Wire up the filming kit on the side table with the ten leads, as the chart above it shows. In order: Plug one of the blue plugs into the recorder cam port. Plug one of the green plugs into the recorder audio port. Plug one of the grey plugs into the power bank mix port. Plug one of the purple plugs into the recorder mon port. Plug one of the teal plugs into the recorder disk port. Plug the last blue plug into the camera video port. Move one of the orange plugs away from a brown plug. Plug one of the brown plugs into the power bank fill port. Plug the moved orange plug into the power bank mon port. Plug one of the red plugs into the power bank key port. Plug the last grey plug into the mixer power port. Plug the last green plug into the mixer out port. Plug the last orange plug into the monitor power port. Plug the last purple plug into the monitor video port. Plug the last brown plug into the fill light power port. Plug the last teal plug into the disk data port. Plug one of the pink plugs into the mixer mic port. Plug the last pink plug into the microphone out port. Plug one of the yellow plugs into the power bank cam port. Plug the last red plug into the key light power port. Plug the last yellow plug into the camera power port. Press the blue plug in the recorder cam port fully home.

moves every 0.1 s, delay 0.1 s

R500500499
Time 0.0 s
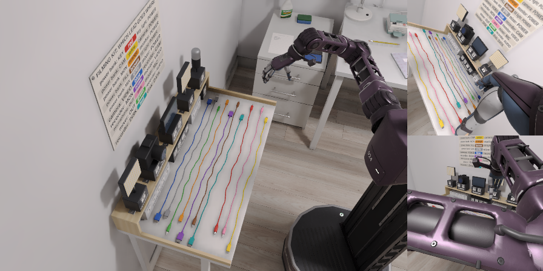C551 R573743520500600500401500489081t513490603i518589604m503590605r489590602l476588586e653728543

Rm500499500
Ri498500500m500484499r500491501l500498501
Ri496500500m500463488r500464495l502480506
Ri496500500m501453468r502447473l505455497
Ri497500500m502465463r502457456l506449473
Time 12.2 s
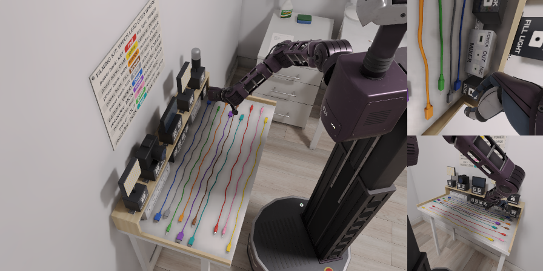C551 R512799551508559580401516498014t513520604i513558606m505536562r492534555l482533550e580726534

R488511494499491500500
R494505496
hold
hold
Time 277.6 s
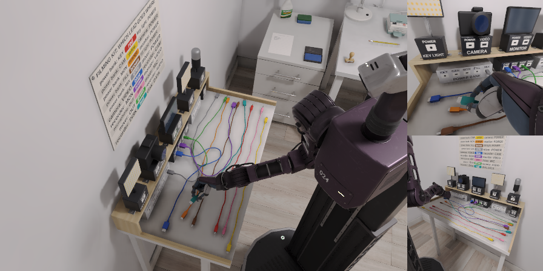C551 R495794425448577462443502582003t513528604i515551605m506536557r492534551l484531548e596750439

R506498563501530500500e494492528
R506500564500531500500e488491530
R506501565501531500500e488494521
R506502565501530500500e488499508
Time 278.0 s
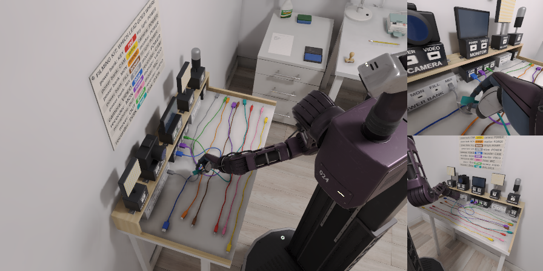C551 R497794452437577487482501598003t513528604i515551605m506536557r492534551l484531548e593747450

R506504563500528500500e486503500
R505506563500527500500e483503500
R505509563500525500500e478502503
R502511563500522500500e474501507
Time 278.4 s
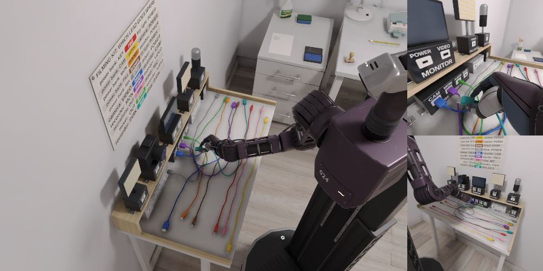C551 R499795480437576512521501598003t513528604i515551605m506536557r492534551l484531548e586747451

R499514558500518499500e470499509
R492516543501511499500
R488517526501506499500
R489512511
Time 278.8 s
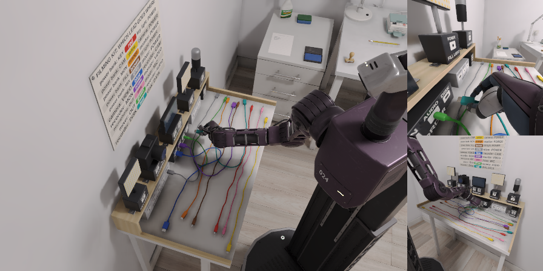C551 R498800500441577525540501591003t513528604i515551605m506536557r492534551l484531548e577747454

R493507503500501500500
hold
hold
hold
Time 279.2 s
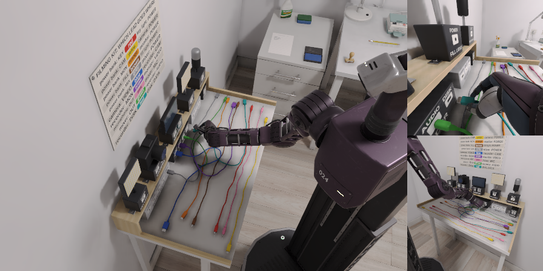C551 R495804504442577527543501590003t513528604i515551605m506536557r492534551l484531548e571747453

hold
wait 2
R497500500497501501500
R494501501495502503500
R492501501494503503500
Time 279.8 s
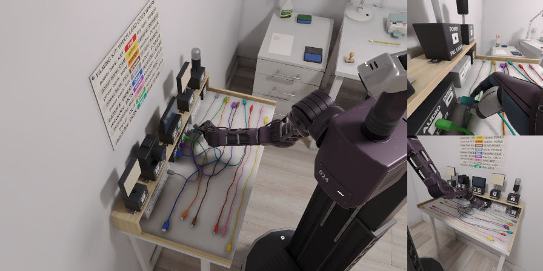C551 R494804504441577525544505590003t513528604i515551605m506536557r492534551l484531548e570747453

R493501501495503503500
R494500501497501502500
R495500501
R498500500499500500500
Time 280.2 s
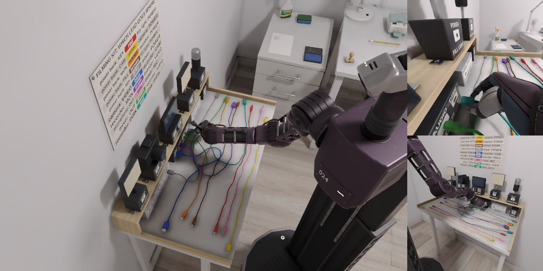C551 R491805504439576522545510588003t513528604i515551605m506536557r492534551l484531548e567746453

hold
hold
R500499499
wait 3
R500499499
R499498500500501500500
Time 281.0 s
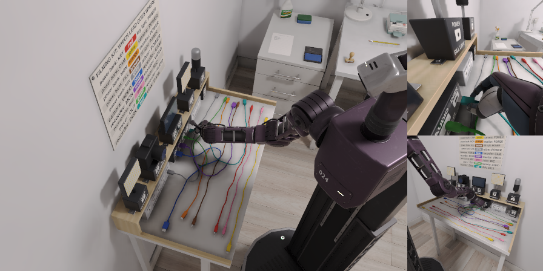C551 R491805504439576522546511588003t513528604i515551605m506536557r492534551l484531548e567746453

R498498500
R497499500
R497499500
R497499500
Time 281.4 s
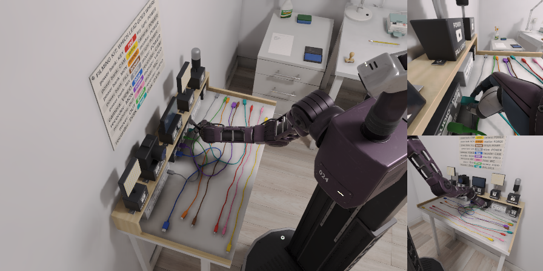C551 R490805505440576522546511588003t513528604i515551605m506536557r492534551l484531548e565746453

R497499500
hold
hold
hold
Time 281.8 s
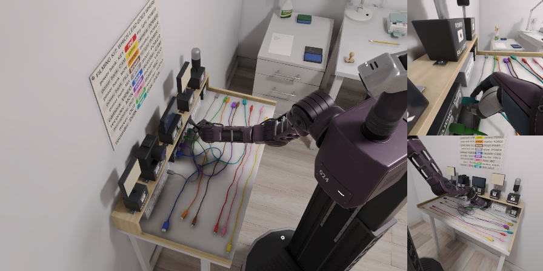C551 R489805505440576522546511588003t512528604i515551605m506536557r492534551l484531548e565746453

Rt502507499i499493498m500500504r500500504l499502502
Rt503516495i501484494m500500502r500500502l499502501
R499500499499500501500t504526489i503475488m500501499r500501499l500501499
R498500500498500501500t505529486i504473486m500500497r500500498
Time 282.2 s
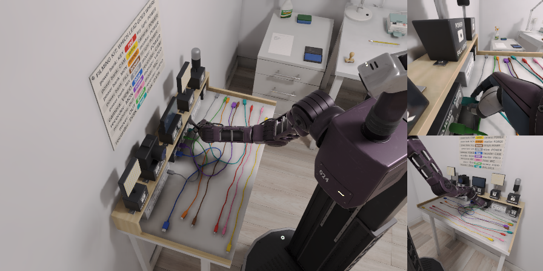C551 R489805505439576522546512588003t511529604i514551605m506537559r492534553l483532548e565746453

R498500500497501501500i504472485r500500498l500500498
R497500500497501501500m500500497r500500498l500500498
R497500500r500500498
R496500500498500501500t507527487i505472486m500500497r500500498l500501498
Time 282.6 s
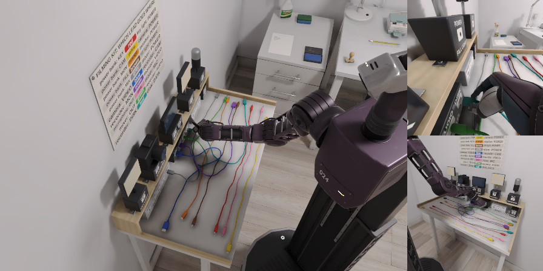C551 R489805505439576520547515587002t509530604i514552605m506537555r492534550l482532546e564746454

hold
Rm500501498r500501498l500501498
hold
hold
R496499498500501500500
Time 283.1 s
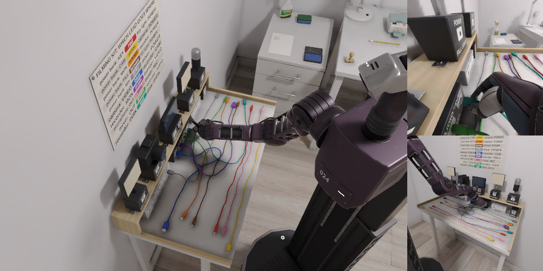C551 R488805505438576519547517586002t509530604i513552605m506538553r492535548l482534544e564746454

R495498498500503500500r499501499l500501499
R494498498500504500500
R494498498499503501500
R493499499499502501500
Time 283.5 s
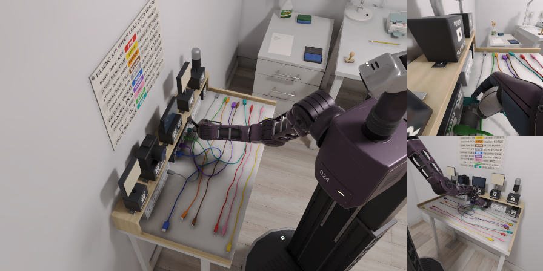C551 R488804505440577521551517584002t508530603i513552605m506538553r491536547l482534543e562746453

R493499499500502501500
R493499499
hold
hold
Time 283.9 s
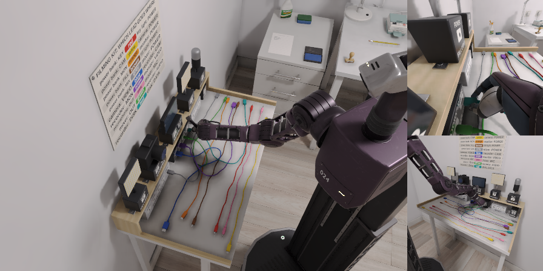C551 R487804505440577522553518583002t507531603i513552605m506538553r491536547l482535543e561746453

hold
R494499499501501500500t511527487i506471485l500501500
R493499499502502500500
R492499499503502500500
R492500499502502500500
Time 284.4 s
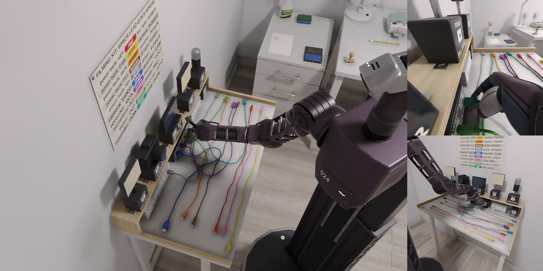C551 R487804505441577525555516582002t507531603i513552605m506538553r491536547l481535543e559746452

R491500500502502500500
R491500500502501500500
R492499501
R494499500
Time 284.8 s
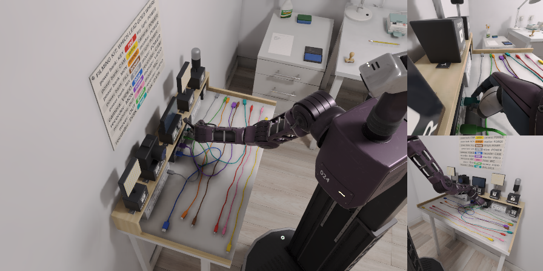C551 R486804505442577528557513581002t507531603i513552605m506538553r491536547l481535543e557745451

hold
hold
R496499499t507514495i503484494
R498500498t500499500i500499500
R500500498500500500500t500498500i500502500
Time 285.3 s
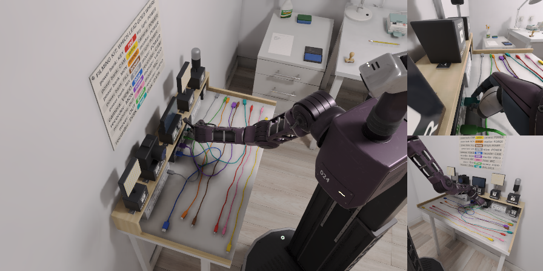C551 R486804505442577528557513581002t507531603i513553606m506538553r491536547l481535543e557746451

R502500498t500496500i499503500
R504497497t502493500i500504499m500500502r500500501l500500501
R506493497t504493501m500499506r500499504l501498504
R510486496t504495501m500498506r500499503l500499503e516501505
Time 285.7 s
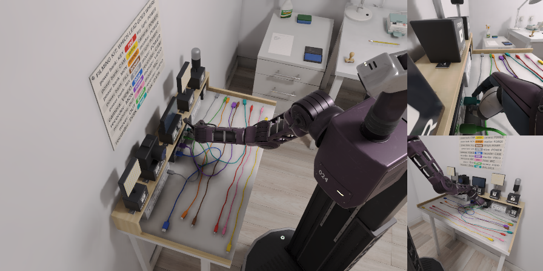C551 R487804505442577528557513581010t508525603i513557605m506538554r491536548l481535543e559746451

R516480494t503498501i500499500m500499506r500499505l501498504e524501506
R527474490m500500504r500500503l500500502e537504502
R538470486t502500500m500500502e545509489
R545475484m500500502r500500502l500500501e546512476
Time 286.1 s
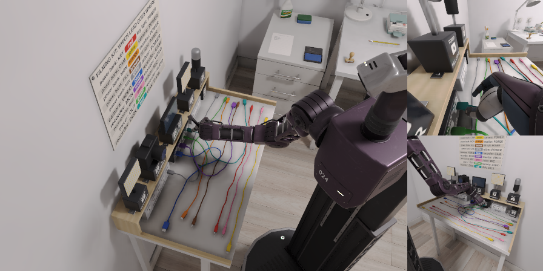C551 R495795502442577528557513581012t511522604i513557605m506536561r491535553l481533548e574748451

R545482485t501500500e543508475
R534491489l501500501
R522496492l501500501
R510499496r500499501
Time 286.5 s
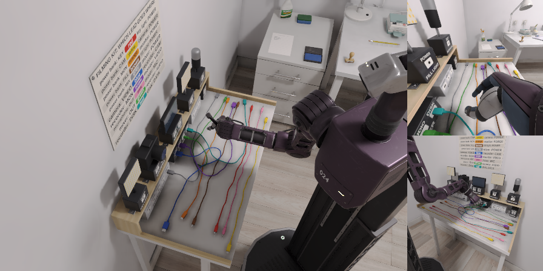C551 R511788497442577528557513581012t513522604i513557605m506536562r491535554l482533549e588750444

hold
Rl500500501
hold
hold
hold
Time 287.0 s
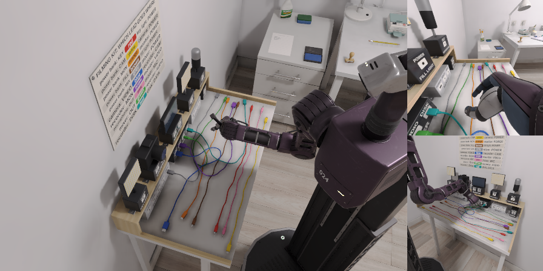C551 R513788497442577528557513581012t513522604i513557605m506536562r491534555l482533550e589750443

hold
B506505500
B516513500
B527522500
B536530500
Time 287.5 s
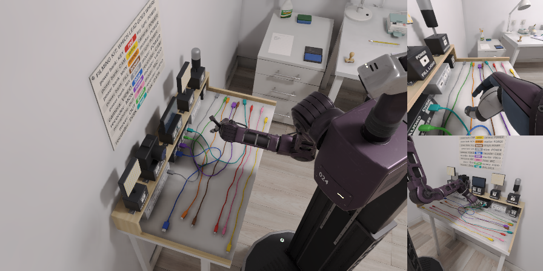C551 R510789490442577528557514581012t513522604i513557605m506536562r491534555l482533550e586750435

B542535500
B545537500
B545536500
B542534500
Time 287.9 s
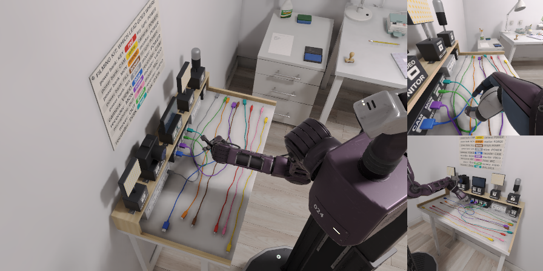C551 R502788465442577528557513581012t513522604i513557605m506536562r491534555l482533550e578750412

B536529500
B526521500
B516513500
hold
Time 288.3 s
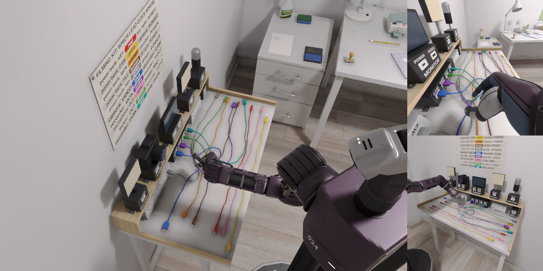C551 R496788450442577529557513581012t513522604i513557605m506536562r491534555l482533550e573750397

hold
hold
hold
hold
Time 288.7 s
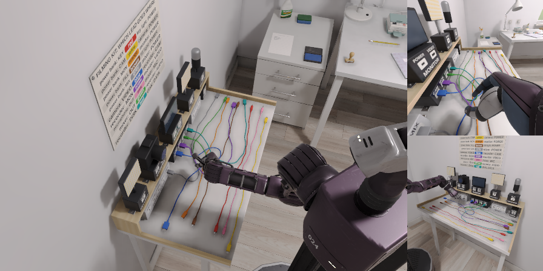C551 R497789451442577528557514581012t513522604i513557605m506536562r491534555l482533550e573750397

hold
hold
hold
hold
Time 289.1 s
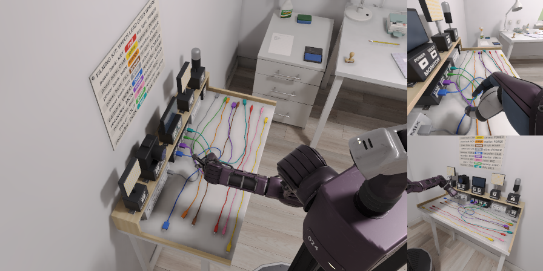C551 R497788451442577528557513581012t513522604i513557605m506536562r491534555l482533550e573750397

hold
R497501494500496500500t500498500i500501500
R493502490501491500500
R489504486501483500500i500501500
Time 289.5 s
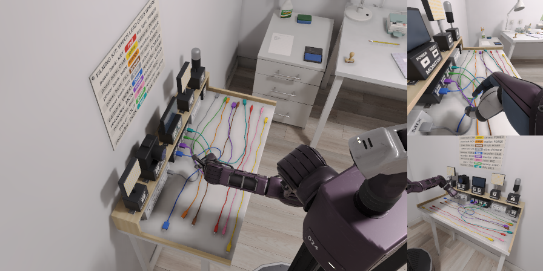C551 R496789449441576525553513584014t512521604i513558605m506536562r491534555l482533550e574750397

R486505482502476499500e514491515
R484506481502470499500e517482531
R485507481502467500500e516478537
R486507482502465500500e512480531
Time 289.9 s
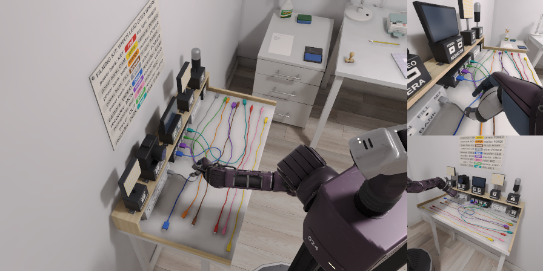C551 R489792441436577503517510598015t512520604i513558605m506536562r491534555l482533550e580744407

R486507483502465500500e507480529
R485506484502465501500e500477533
R485506485502465501500e493474537
R486507485502465501500e485473537
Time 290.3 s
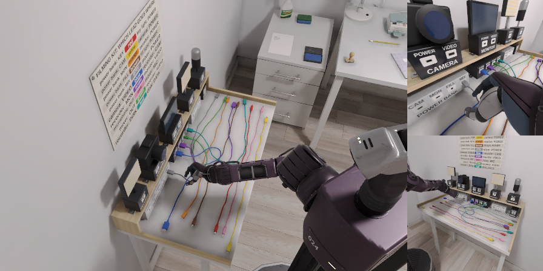C551 R484795434441577475468507595015t512520604i513558605m506536562r491534555l482533550e580736420

R485508485502465501500e476473536
R484508484502465502500e467473533
R484509483502465502500
R484510481502465502500
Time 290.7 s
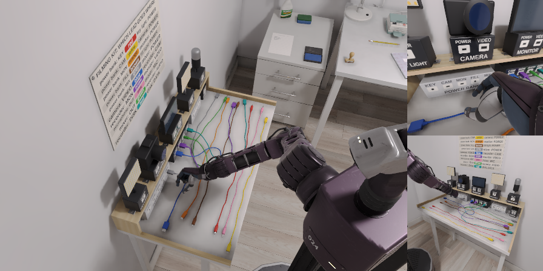C551 R478798427457576452428503569015t512520604i513558605m506536562r491534555l482533550e568726432

R482511478501466502500
R483511476501471501500
R484511474501477501500
R489508478500487501500
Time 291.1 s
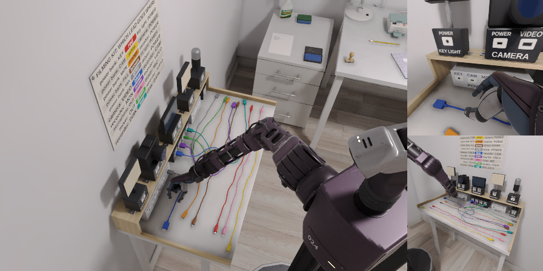C551 R472804417478576439406500534015t512520604i513558605m506536562r491534555l482533550e550723433

R493505483500495500500
R498503490
hold
R500500498
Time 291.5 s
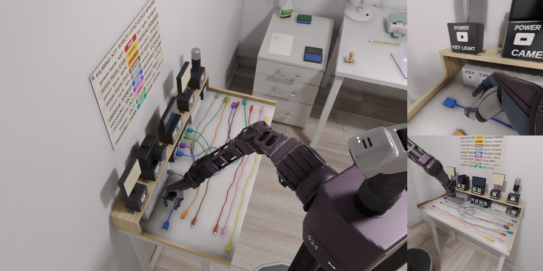C551 R471805413481576438404500529015t512520604i513558605m506536562r491534555l482533550e547725432

hold
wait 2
R498500490500502500500
R495502479500504500500
R491506469500507500500
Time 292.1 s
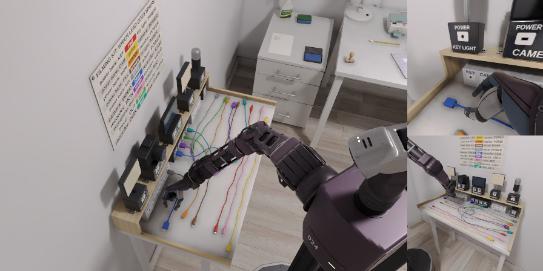C551 R470805410480576439405500531015t512520604i513558605m506536562r491534555l482533550e548726431

R490510466500510500500
R493512475500508499500
R497513489
R499512497
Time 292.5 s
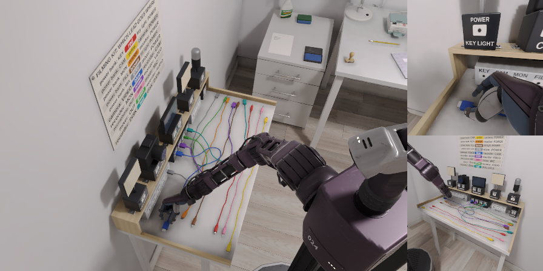C551 R467809400474576441409501541015t512520604i513558605m506536562r491534555l482533550e549733425

R500510499500501500500
hold
hold
hold
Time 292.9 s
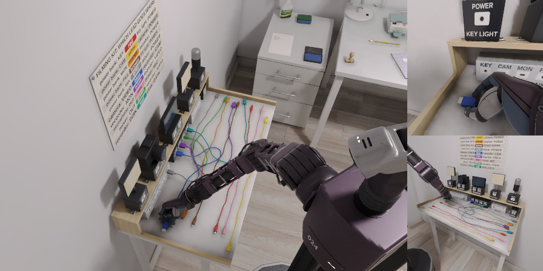C551 R466813399474576441409501542015t512520604i513558605m506536562r491534555l482533550e548735422

R501501499
hold
hold
hold
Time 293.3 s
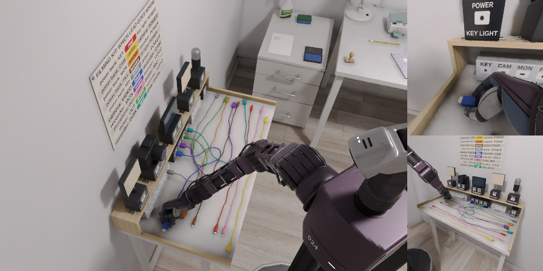C551 R466813399474576441409501542015t513520604i513558605m506536562r491534555l482533550e548736422

hold
R500500499
R500501499
hold
hold
Rt500501500
hold
hold
Rt500505500i500496500
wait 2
Rt499504500i500496500
